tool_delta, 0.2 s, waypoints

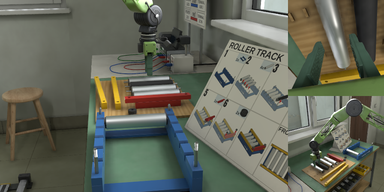R 14 369 1380, 0 100 0, 13 0 -99, 48. Base. Camera 434, -1 32 95, 100 2 0

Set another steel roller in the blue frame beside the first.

R501500527 B500500500
